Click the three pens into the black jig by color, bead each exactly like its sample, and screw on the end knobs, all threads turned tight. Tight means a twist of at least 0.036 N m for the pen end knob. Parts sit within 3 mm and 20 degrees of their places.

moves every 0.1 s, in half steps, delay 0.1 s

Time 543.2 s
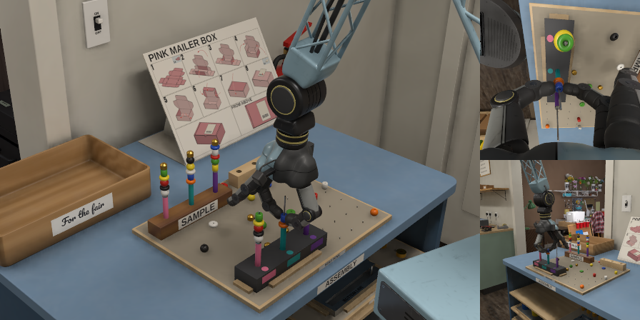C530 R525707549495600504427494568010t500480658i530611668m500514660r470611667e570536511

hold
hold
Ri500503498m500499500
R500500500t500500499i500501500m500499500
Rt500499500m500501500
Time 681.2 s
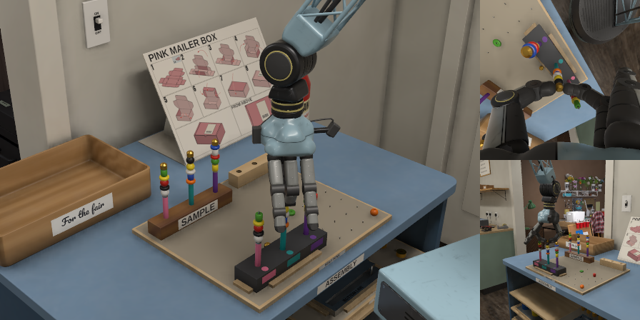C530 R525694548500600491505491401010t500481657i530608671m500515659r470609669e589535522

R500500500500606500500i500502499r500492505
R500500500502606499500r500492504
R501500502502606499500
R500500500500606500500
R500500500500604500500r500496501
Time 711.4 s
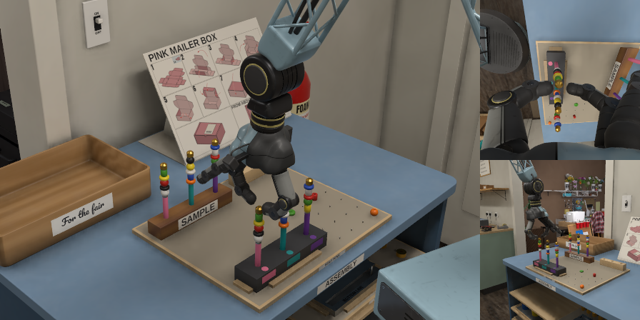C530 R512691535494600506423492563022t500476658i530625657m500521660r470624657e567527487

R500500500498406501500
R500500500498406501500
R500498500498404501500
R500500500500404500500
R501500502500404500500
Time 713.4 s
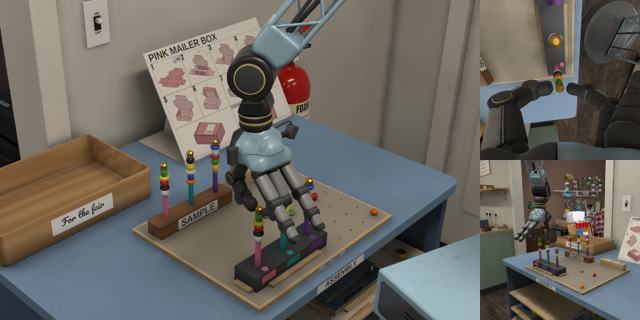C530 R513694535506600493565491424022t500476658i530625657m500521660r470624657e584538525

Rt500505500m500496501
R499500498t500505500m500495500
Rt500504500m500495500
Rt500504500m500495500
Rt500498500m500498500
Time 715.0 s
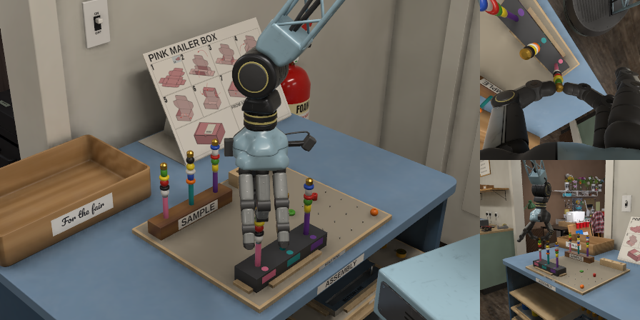C530 R512694534500600491500491400010t500481658i530606671m500514660r470605672e582535519

R498498501502606499500
R500500500500606500500i500495502r500497501
R500498500500606500500i500495502
R501498502500604500500i500495502r500498501
R500500500502602499500i500496502r500496502
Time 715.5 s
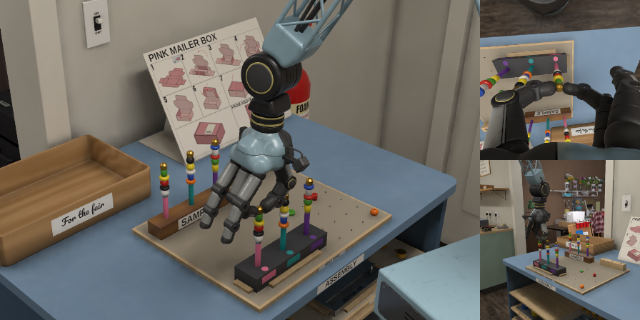C530 R512694535493600495418491443010t500481658i530598675m500514660r470600674e577531508

R501500502502600499500
R501498502500598500500
R501498502500596500500
R501500502502596499500
R500500500502596499500
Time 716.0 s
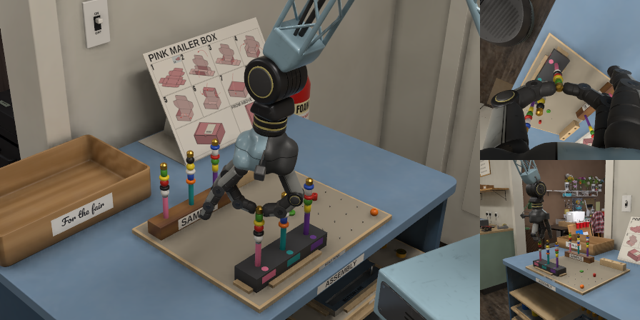C530 R512694535492600502404492528010t500481658i530595676m500514660r470596676e570529496

R500498500500596500500e460502442
R503500501500596500500
R500500500502596499500
R500500500502596499500
R502500499500596500500
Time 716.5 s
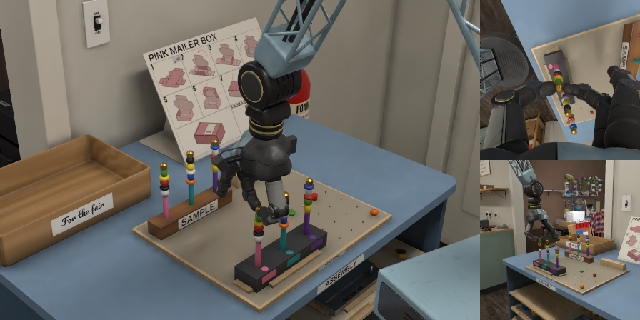C530 R512694535496600507452492587010t500481658i530595676m500514660r470596676e560530482

R503500501500598500500
R502500499500602500500
R502500499501604497500
R502500499501604497500
R500500500500606500500
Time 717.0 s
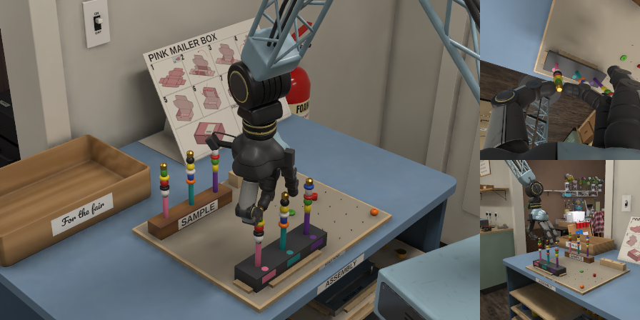C530 R513694535504600507548492588009t500481658i530595676m500514660r470596676e549534470

R502500499500606500500
R503500501500606500500
R500500500500606500500e452534460
R500500500500606500500
R500500500500598500500
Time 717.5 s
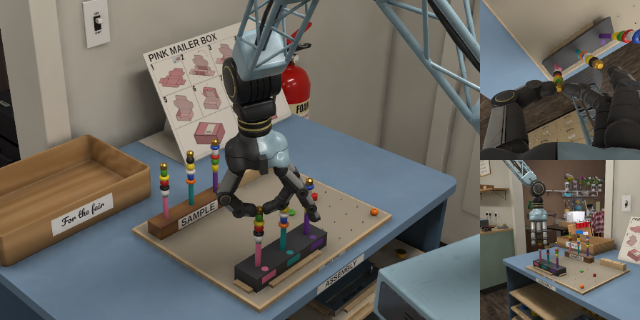C530 R513695535508600501598492520009t500481658i530595676m500514660r470596676e538541460

R500500500500582500500
R500500500500556500500
R500498500499526498500
hold
R501500502500500500500
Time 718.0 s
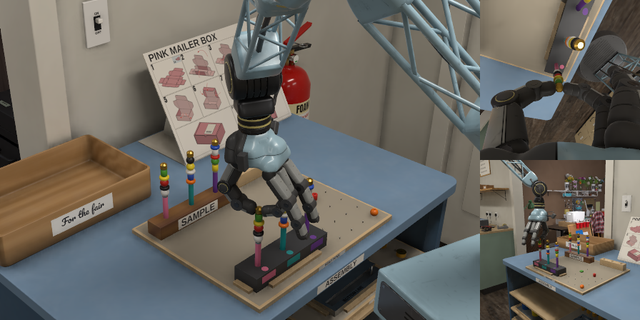C530 R513695534508600496591491459010t500481658i530595676m500514660r470596676e531547455

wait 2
R500498500t500503499m500496498
Rt500501500m500499500
Rt500499500m500501500
R500498500500496500500
R502494499500474500500t500498499m500501499
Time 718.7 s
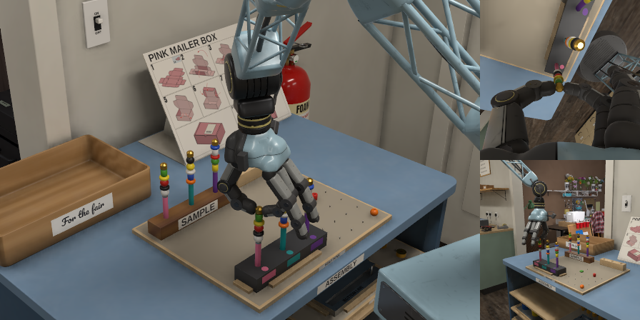C530 R513694534508600497591491460012t500481658i530595676m500516661r470596676e531547455

R503488501500448500500
R503486501500422500500t500495499m500504499
R501486502500404500500t500495500i500514492m500505500r500514492
R500492500500396500500t500497500i500517491r500520488
R500496500500394500500t500499501i500517490r500522486
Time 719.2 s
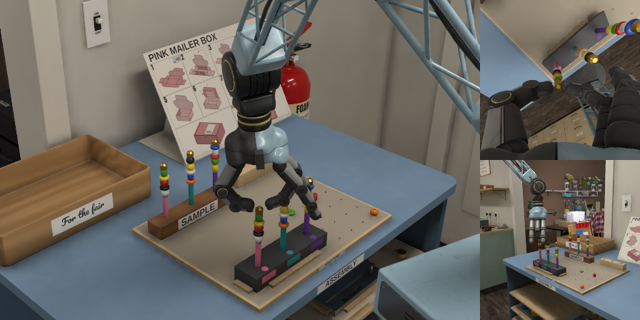C530 R513692535508600502598491520020t500476657i530601673m500520660r470602673e538541458

R500500500500394500500i500516489r500515489
R500500500500394500500i500513490r500510492
R501500502500396500500t500501500i500511492
R501498502500398500500r500504497
R500498500500402500500e542480538
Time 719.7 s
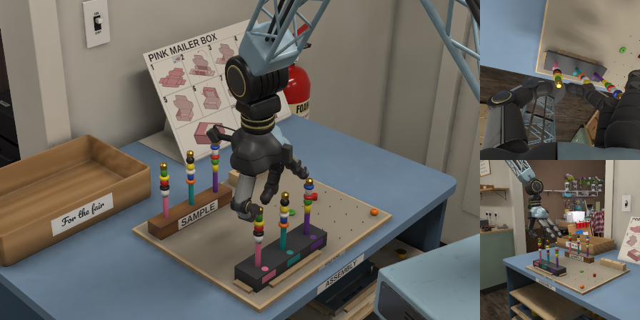C530 R513692535504600508540491591022t500476658i530624658m500521660r470624658e549533468

R498498501499404503500
R498500501498404501500i500501499r500502498
R501500502500404500500i500502498
R502500499500406500500
R500498500498408501500
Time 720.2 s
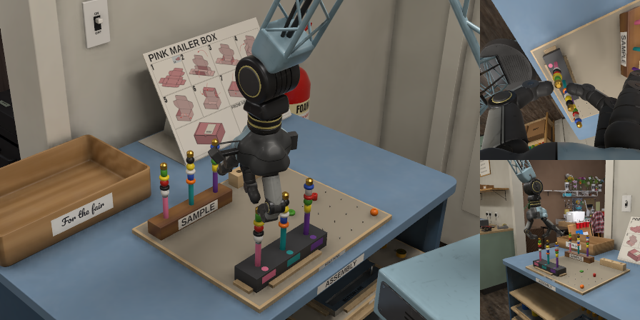C530 R512692535497600508455491589021t500476658i530623659m500521660r470623659e560529479

R499498503498408501500
R501500502498408501500e531498542
R499500498500408500500i500503497
R499498498500408500500
R500498500498406501500
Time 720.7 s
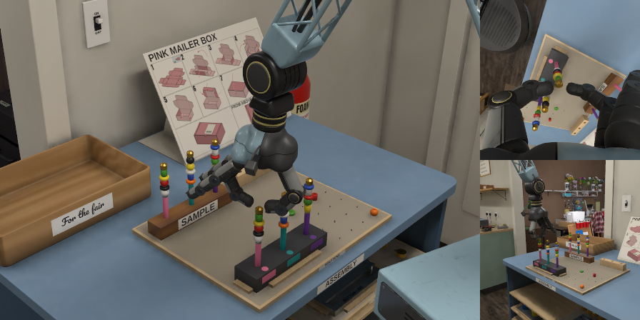C530 R512691535492600503404492527021t500476658i530623659m500521660r470623659e569527490

R501500502498404501500
R501500502498404501500
R500500500500404500500
R500500500500402500500
R502500499498398501500
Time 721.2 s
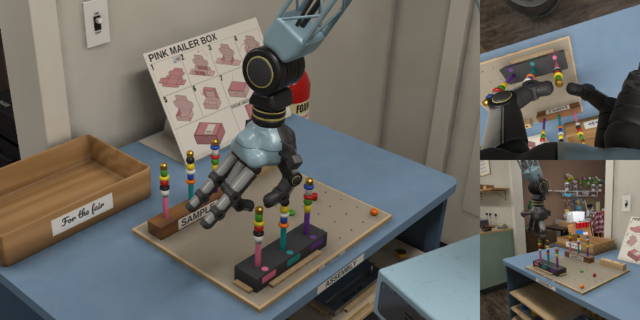C530 R512691535493600496418492444021t500476658i530622659m500521660r470623659e576529502

R502500499498396501500
R502502499500396500500
R500500500500394500500
R500502500499394498500e509516536
R503508501499394498500
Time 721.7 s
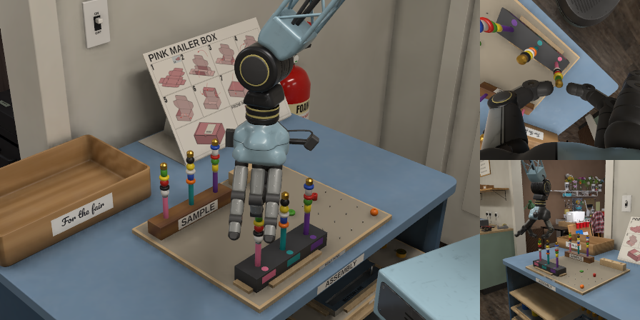C530 R512691535500600492498492400021t500476658i530622659m500521660r470623659e581532513

R500512500500404500500
R500516500498420501500
R500512500498444501500
R502508499500472500500
hold
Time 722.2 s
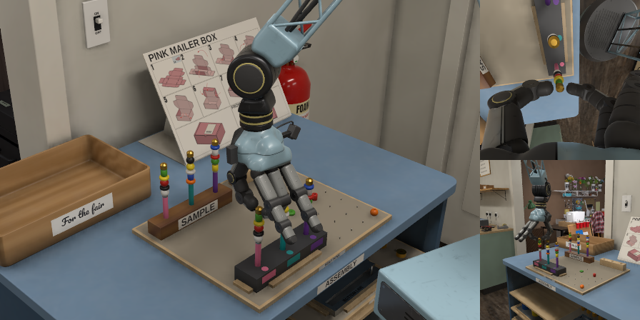C530 R513694535505600493563491423021t500476658i530622659m500521660r470623659e583537522

hold
hold
Rt500503500i500502498m500497500r500502498
Rt500505500m500495500
hold
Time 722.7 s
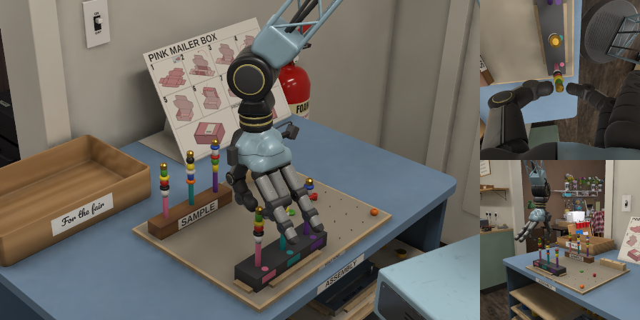C530 R513694535506600493564491424019t500477658i530622659m500520660r470623659e582537522

Rt500504500m500495500
Rt500503500m500495500
Rt500499500m500499500
Rt500500499i500502498m500497498r500501499
Rt500502498i500499501m500495497r500498502
Rt500504497i500494505m500493496r500493505
Ri500492506m500494497r500491507
